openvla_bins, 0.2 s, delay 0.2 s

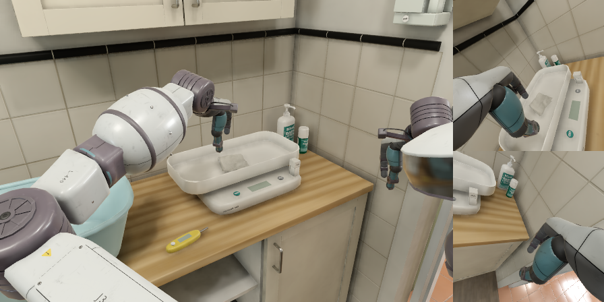R 472 77 926, 3 90 44, 17 -44 88, 24, tips 21 28 154, 22 89 155, 9 54 93. L -10 -41 953, 8 76 64, -26 64 -72, 41, tips 21 -16 153, 21 -101 155, 9 -55 93. Camera 625, -3 -90 -44

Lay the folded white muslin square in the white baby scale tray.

128 128 128 128 128 128 52 128 128 128 128 128 128 128 128 128 127 128 125 128 128 128 107 128 128 128 128 128 128 128 128 128
